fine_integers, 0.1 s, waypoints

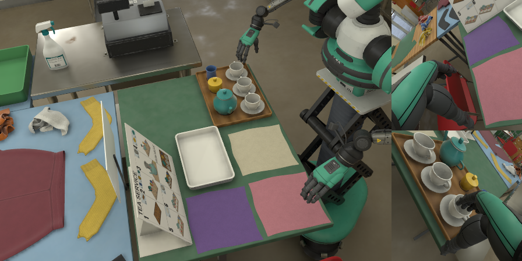R 153 -535 100, 0 1 -100, 94 34 0, 92, tips 15 -6 125, 21 100 126, 4 100 125, -13 101 122, -28 99 105. L 399 332 211, 0 1 -100, -100 0 0, 96, tips 15 12 123, 21 -106 124, 4 -106 125, -13 -107 122, -28 -104 102. Base. Camera 991 842 1282, -23 -64 -73, -91 41 -7
15298,-53457,9973,-17937,-25688,-77,9154,1521,-627,12477,2127,10027,12559,381,10028,12543,-1275,10103,12159,-2771,9909,10512,39901,33204,21065,-22157,22174,11,9600,1509,1202,12308,2107,-10571,12422,400,-10625,12529,-1252,-10686,12156,-2814,-10441,10219,0,0,0

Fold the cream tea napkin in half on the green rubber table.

15394,-53569,9876,-17932,-25683,-86,9158,1527,-633,12480,2122,10023,12561,386,10046,12542,-1271,10121,12155,-2829,10004,10415,39937,33117,21140,-22221,22214,2,9600,1509,1202,12308,2107,-10571,12422,400,-10625,12528,-1252,-10686,12156,-2814,-10441,10219,1932,1753,-1436
